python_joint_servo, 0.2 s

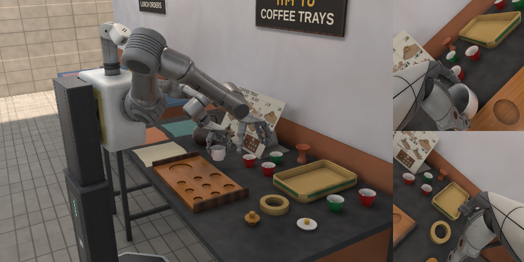R joints 42 143 -77 130 -49 17 160, 350 -492 280, 0 0 -100, 100 0 0, 104, tips 9 -10 133, 25 112 135, 7 113 135, -11 113 131. L joints 75 15 -71 108 -141 92 -97, 458 -147 111, 0 0 -100, -95 31 0, 61, tips 12 -8 134, 26 -84 135, 7 -85 136, -11 -46 60. Torso joints 725. Base. Camera -488 -1458 828, 50 79 -36, 84 -55 -4
right.servo_j([0.739, 2.500, -1.339, 2.272, -0.859, 0.290, 2.789])
right.gripper.move(0.104)
right.move_thumb(0.009, -0.010, 0.133)
right.move_index(0.025, 0.112, 0.135)
right.move_middle(0.007, 0.113, 0.135)
right.move_ring(-0.011, 0.113, 0.131)
left.servo_j([1.306, 0.270, -1.246, 1.887, -2.457, 1.609, -1.686])
left.gripper.move(0.061)
left.move_thumb(0.012, -0.008, 0.134)
left.move_index(0.026, -0.084, 0.135)
left.move_middle(0.007, -0.085, 0.136)
left.move_ring(-0.011, -0.046, 0.060)
torso.move(0.725)
base.move(0.000, 0.000, 0.000)

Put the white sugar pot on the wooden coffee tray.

right.servo_j([0.741, 2.501, -1.338, 2.272, -0.857, 0.292, 2.789])
left.servo_j([1.357, 0.173, -1.292, 1.867, -2.446, 1.632, -1.603])
left.gripper.move(0.046)
left.move_thumb(0.012, -0.021, 0.133)
left.move_index(0.025, -0.077, 0.135)
left.move_middle(0.007, -0.079, 0.134)
left.move_ring(-0.011, -0.045, 0.061)
